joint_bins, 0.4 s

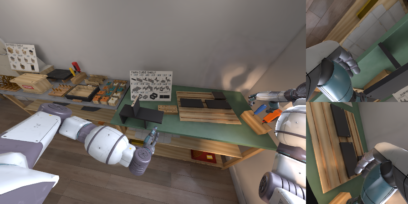R joints 38 30 21 91 38 -94 -65, 692 -601 258, 20 -37 -91, 74 66 -11, 65, tips 21 15 153, 30 101 154, 6 101 154. L joints 68 43 -116 133 -16 -80 -79, 474 58 126, 97 -25 1, 0 3 100, 50, tips 21 -23 154, 30 -93 154, 6 -94 154. Torso joints 553. Base. Camera 130 14 755, 70 12 -71, 17 -99 0

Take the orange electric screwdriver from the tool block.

156 139 141 79 131 121 148 140 128 128 128 128 128 128 128 128 128 128 128 128 128 128 128 128 108 128 128 128 128 128 128 128 128 128 128 128 128 128
